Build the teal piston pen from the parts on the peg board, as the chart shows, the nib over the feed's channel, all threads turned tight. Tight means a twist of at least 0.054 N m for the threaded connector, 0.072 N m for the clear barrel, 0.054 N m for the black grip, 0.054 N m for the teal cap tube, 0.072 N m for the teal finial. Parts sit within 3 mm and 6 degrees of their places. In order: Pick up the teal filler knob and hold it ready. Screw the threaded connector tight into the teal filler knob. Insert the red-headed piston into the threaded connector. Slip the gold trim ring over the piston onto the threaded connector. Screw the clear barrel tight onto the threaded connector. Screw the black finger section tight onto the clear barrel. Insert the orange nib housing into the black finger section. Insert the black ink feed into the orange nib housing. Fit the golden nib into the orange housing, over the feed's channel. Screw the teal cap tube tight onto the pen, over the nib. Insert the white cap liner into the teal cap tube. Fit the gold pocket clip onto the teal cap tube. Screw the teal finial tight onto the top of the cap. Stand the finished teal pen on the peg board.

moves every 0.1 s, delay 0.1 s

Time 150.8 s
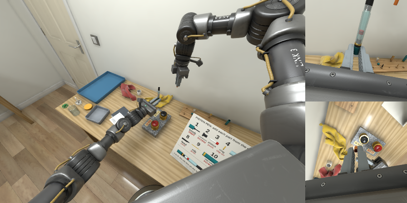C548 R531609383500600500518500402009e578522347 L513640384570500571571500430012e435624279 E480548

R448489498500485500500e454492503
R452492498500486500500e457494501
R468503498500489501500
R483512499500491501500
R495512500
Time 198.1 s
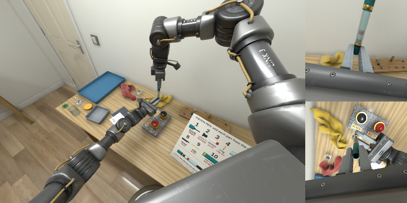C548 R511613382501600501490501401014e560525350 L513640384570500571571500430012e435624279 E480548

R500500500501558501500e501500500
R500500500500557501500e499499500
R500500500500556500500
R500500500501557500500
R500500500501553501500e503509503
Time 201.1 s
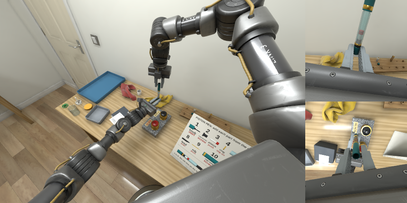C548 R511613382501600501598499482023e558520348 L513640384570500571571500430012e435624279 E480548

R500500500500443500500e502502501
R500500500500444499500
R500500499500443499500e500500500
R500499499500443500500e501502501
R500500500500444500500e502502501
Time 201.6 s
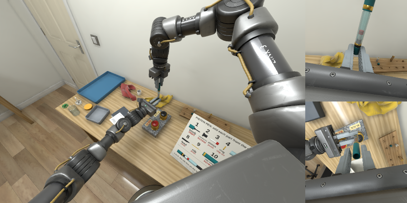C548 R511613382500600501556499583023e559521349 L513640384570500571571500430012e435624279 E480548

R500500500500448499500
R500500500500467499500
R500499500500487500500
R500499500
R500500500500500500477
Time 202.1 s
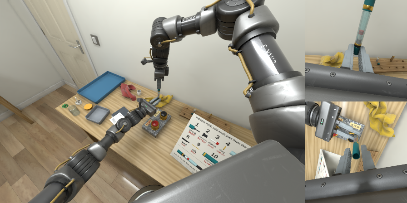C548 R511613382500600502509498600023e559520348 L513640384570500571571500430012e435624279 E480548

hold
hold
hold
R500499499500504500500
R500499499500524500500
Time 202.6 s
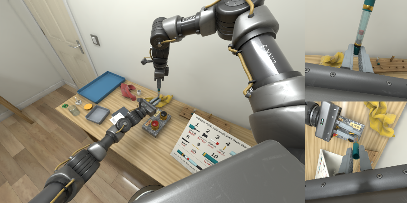C548 R511613382501600501511499599014e558520348 L513640384570500571571500430012e435624279 E480548

R500500500500544501500
R500500500500555501500
R500500500500556501500
R500500500500556501500
R500500500500557501500e501503501
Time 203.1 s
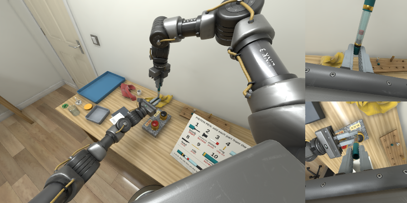C548 R511613382500600501581499558014e560525350 L513640384570500571571501430012e435624279 E480548

R500500499501557500500
R499499499501557500500e498497499
R499500500500556501500
R500500500500556501500e500497499
R500500500501557501500
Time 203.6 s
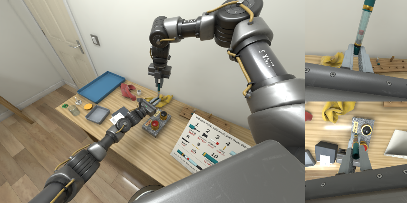C548 R511613382500600501586500449014e561526350 L513640384570500571571500430012e435624279 E480548

R500500500501556500500e499498499
R500500500500557500500
R500499500500557501500e499498500
R500500500501556501500
R500500500501557500500e499498499
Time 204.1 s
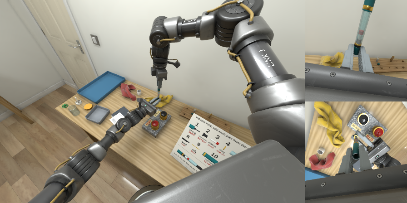C548 R511613382500600501500501400014e561526350 L513640384570500571571500430012e435624279 E480548

R500501500500557500500e498501500
R500500500501556501500e499499500
R500500500501557501500e501499500
R500500500501557501500
R500500500500557500500e500501500
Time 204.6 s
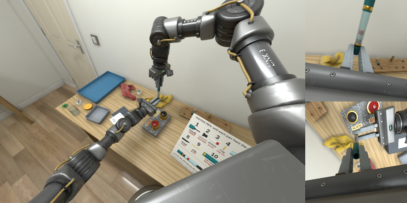C548 R511613382500600501419501441014e561526350 L513640384570500571571500430012e435624279 E480548

R500500500500553500500
R500500500501533500500
hold
R500500500500502500500
hold
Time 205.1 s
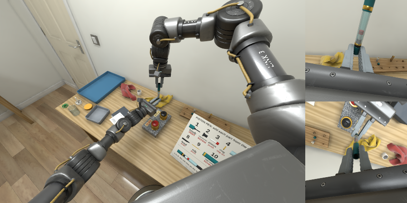C548 R511613382500600501400500499014e561527351 L513640384570500571571500430012e435624279 E480548

hold
R500500500501500500510
R500500500500500500509
hold
hold
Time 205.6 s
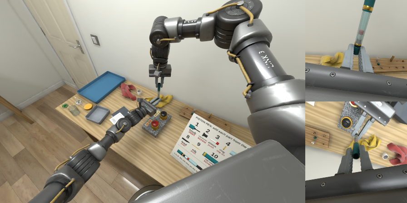C548 R511613382500600501400500499023e561527351 L513640384570500571571500430012e435624279 E480548

R500499500501496500500
R499499499501477500500
R500499499500456499500e497490497
R500500499499445499500
R500500500500443499500
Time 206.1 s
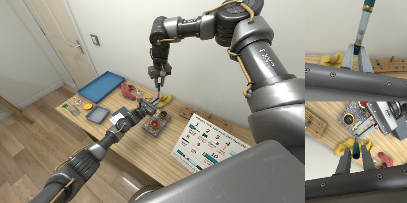C548 R511613382501600501415501448023e560524350 L513640384570500571571500430012e435624279 E480548

R500500500500443500500e496488496
R500500500500444499500e496491497
R500499500500443499500
R500500499499443499500e499500500
R500499500499444499500
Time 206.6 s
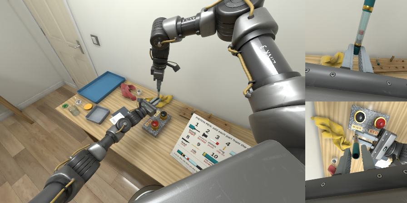C548 R511613382501600501503501400023e559521349 L513640384570500571571500430012e435624279 E480548

R500500500500443500500e501502501
R500500500500443500500
R500500500500443499500e501501500
R500499500500443499500e500501500
R500499500500444499500e501502501
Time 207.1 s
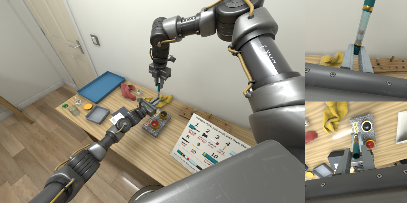C548 R511613382501600501588500453023e559521349 L513640384570500571571500430012e435624279 E480548

R500499500500444499500
R500500499500443499500e500500500
R500500499499443500500
R500500500499443500500e501501500
R500499500500444499500e501502501
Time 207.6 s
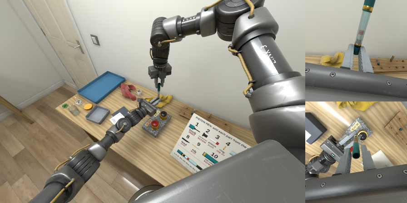C548 R511613382500600501585499552023e559521348 L513640384570500571571500430012e435624279 E480548

R500500500500443499500
R500500500500443499500e500500500
R499500499500447500500
R500499500500468500500
R500499500500488500500
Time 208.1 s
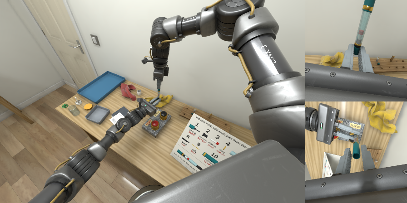C548 R511613382500600502511498599023e559520348 L513640384570500571571500430012e435624279 E480548

hold
R500500500500500500477
hold
hold
hold
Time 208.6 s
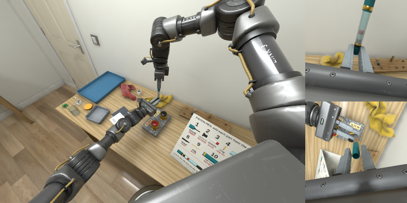C548 R511613382500600502509498600015e559520348 L513640384570500571571500430012e435624279 E480548

hold
hold
R500500500500504500500
R500500500500523500500
R500500500500544500500
R500500500500555501500
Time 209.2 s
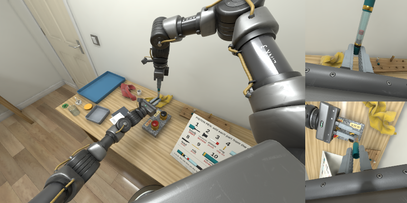C548 R511613382501600501531499595014e559522349 L513640384570500571571500430012e435624279 E480548

R500500500501557501500
R500500500501556500500e502507502
R500500499500556501500e500503501
R499500499501556501500e500499500
R499500500501556500500e500500500
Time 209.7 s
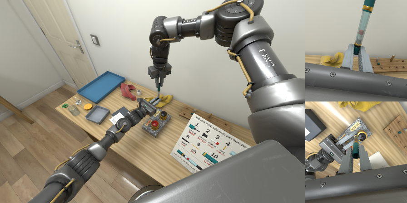C548 R511613382500600501598500521014e561525350 L513640384570500571571500430012e435623279 E480548

R500500500500557500500e499500500
R500500500500557501500e500500500
R500500500501557501500
R500500500501556501500e501500500
R500500500500556501500
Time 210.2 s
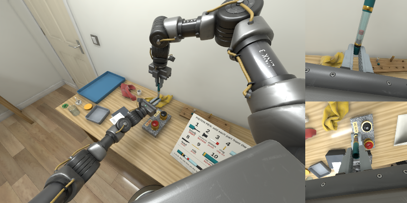C548 R511613382500600501567501425014e561526350 L513640384570500571571500430012e435624279 E480548

R500500500500557500500e498498499
R499500500501556500500e498497499
R500500500501557500500e499499500
R500500500501557501500e501502501
R501501500500557501500e501500500
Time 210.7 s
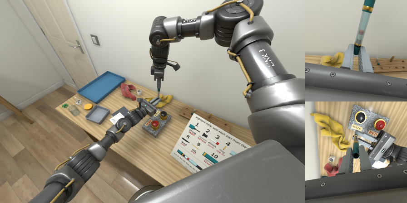C548 R511613382501600501480501402014e560526350 L513640384570500571571500430012e435624279 E480548

R500500500500556501500e500500500
R500500500501557500500e499500500
R499500500501558500500e499503501
R499500500501553501500
R500500500500534501500
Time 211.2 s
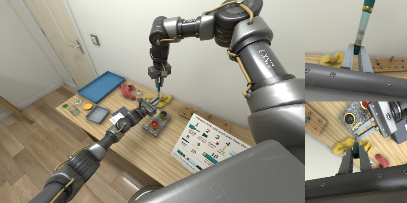C548 R511613382501600501402501479015e561527351 L513640384571500571571500429012e435623279 E480548

R501501500500513500500
R501500500500503500500
R500500499
R499500499500500500510
R499500499500500500509
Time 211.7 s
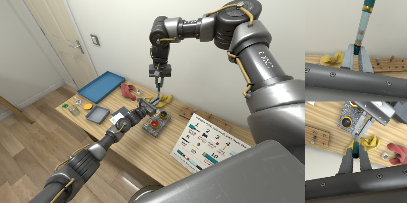C548 R511613382500600501400500499014e561528351 L513640384571500571571500429012e435623279 E480548

R500500500
hold
hold
hold
hold
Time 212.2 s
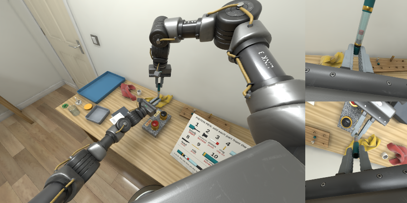C548 R511613382500600501400500499018e561528351 L513640384570500571571500430012e435624279 E480548

hold
hold
hold
R500487499e498487496
R503476500500500500495e500475492
R518478502e513479493
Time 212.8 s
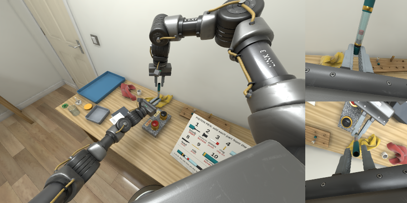C548 R511608382500600501400500499023e561523349 L513640383570500571571500430012e435624279 E480548

R535491504e529491496
R549502506
R553509508499501500500
R553516508
R549520507
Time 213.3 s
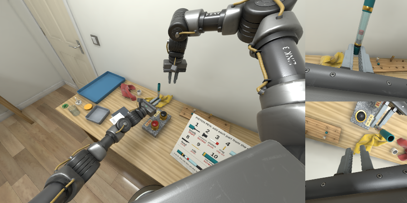C548 R534610385500600500400500500018e579523347 L512641383570500571571501430012e435624279 E480548

R544526505e532515496
R540533504e526517497
R537539505e522523499
R534542505e522532500
R533544504500501500500e521534499
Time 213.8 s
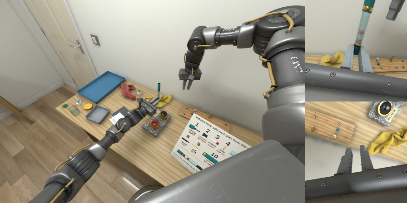C548 R556628388501600500400501500018e594535346 L513640384570500571571500430012e435624279 E480548

R532544504e519535498
R531543504
R530543503
R531544503
R529543504500501500500
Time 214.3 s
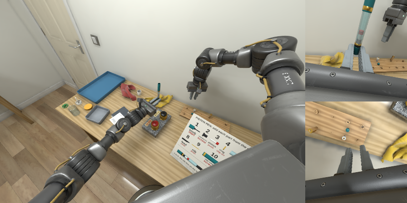C548 R571649390501600500400501500018e601549345 L513640384570500571571500430012e435624279 E480548

R527544504
R522543503
R513537501
R505528500
R501515500
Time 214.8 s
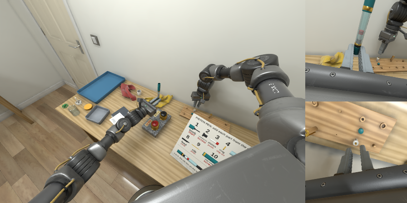C548 R583672391500600499400500501018e600565345 L513640384570500571571500430012e435624279 E480548

hold
hold
hold
R500507499
R500514499
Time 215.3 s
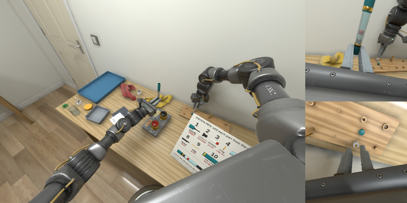C548 R583675391501600500400501501018e599567345 L513640384570500571571500430012e435624279 E480548

R500514499
R499509500
R500504500
hold
R500500499
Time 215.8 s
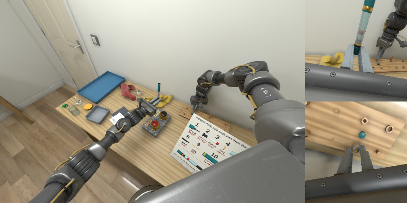C548 R583679391501600500400501501018e598570345 L513640384570500571571500430012e435624279 E480548

R499500499500500500482
hold
R500500500
hold
hold
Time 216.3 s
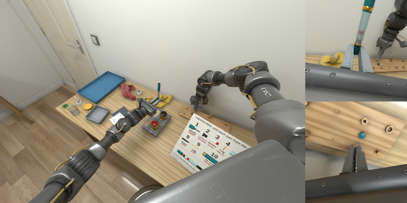C548 R583679391500600500400500501004e598570345 L513640384570500571571500430012e435624279 E480548

hold
R500487500
R500473500
R499458500
R496451498e513467497
R487448498500495500500e508465500
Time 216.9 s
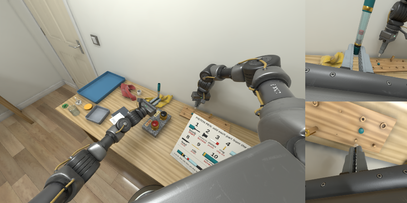C548 R582666391500600500400500501004e602564344 L513640384570500571571500430012e435624279 E480548

R479452497499490500500e501469501
R473453497499488500500e495471502
R471455497499488500500
R470455497500488500500
R471456495500488500500
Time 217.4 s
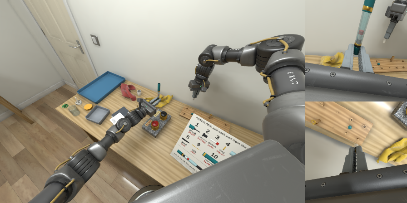C548 R570641390500600500401500483004e603547344 L513641384570500571571500430012e435624279 E480548

R470455495500487500500
R470456496499486500500e483471502
R469456496499487500500e480470502
R468457496499489500500e477466500
R466459495500489500500e475466499
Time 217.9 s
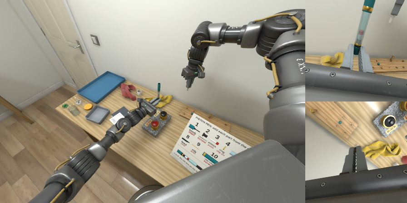C548 R554617387500600500408500460004e596532345 L513640384570500571571500430012e435624279 E480548

R464461494500489500500e473468498
R459467494500488500500e467471499
R455474494500487500500e463477500
R451481494500487500500e461484501
R448485493500488500500e459489501
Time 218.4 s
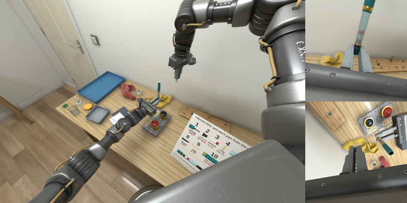C548 R530598384500600500421500439004e575515345 L513640384570500571571500430012e435624279 E480548

R450489493500488500500e459492501
R455493494500488500500e463495500
R471503496500491501500
R486512498500493501500
R497511500
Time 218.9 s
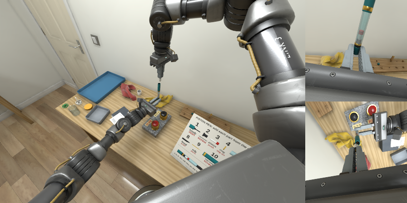C548 R511598382500600500433500425004e560514346 L513640384570500571571500430012e436624279 E480548

hold
hold
hold
hold
hold
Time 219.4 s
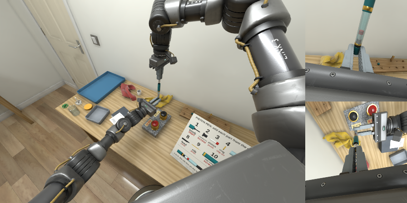C548 R511599382500600500434500425004e560515346 L513640384570500571571500430012e435624279 E480548

R501503500500497500500
R501505500500494499500
R500505499501493499500
R499503499501493500500
R500503499500493500500
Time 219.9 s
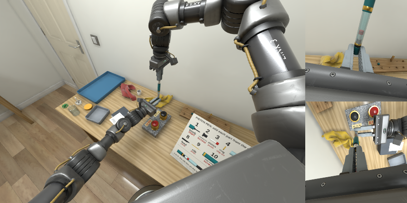C548 R511601381501600501440501420004e559515346 L513640384570500571571500430012e435624279 E480548

R500503500500493500500
R500503500500493500500
R500502500500493500500
hold
hold
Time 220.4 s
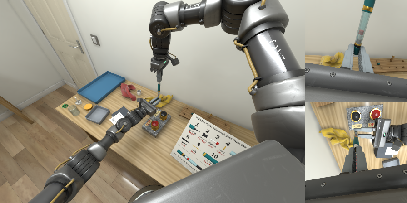C548 R511602381500600501451501413004e559515346 L513640384570500571571500430012e435624279 E480548

R500503500500500500500
R500507500
R500510500
R500509500
R500508500
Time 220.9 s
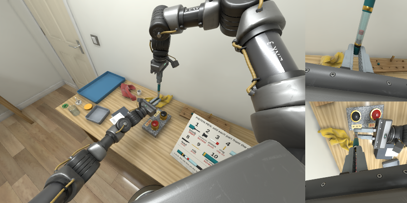C548 R511606381501600501451501413004e559518347 L513640384570500571571500430012e435624279 E480548

R500507499
R500507499
R500508499
hold
hold
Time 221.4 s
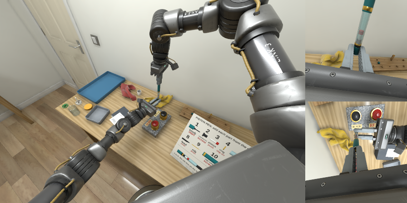C548 R511607382500600501451501413004e560519348 L512642383570501571571500430012e435624279 E480548

hold
R501501499
R501498499
R500496499
R500496499
hold
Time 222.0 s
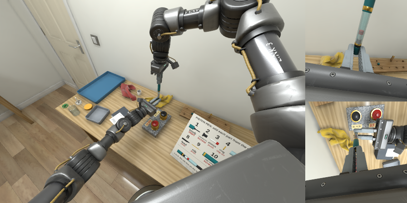C548 R511606382500600501451501413004e560518347 L513640384570500571571501430012e435624279 E480548

hold
R500499500
hold
hold
hold
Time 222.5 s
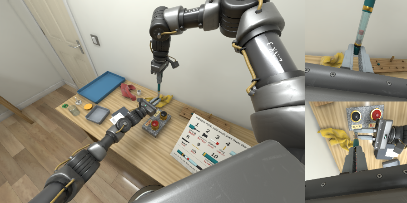C548 R511605382500600501451501413004e560518347 L513640384570500571571501430012e435624279 E480548

R499497500500503500500e499496498
R499494500500505500500
R500491499500506500500
R500489499500507500500
R500489499500508500500
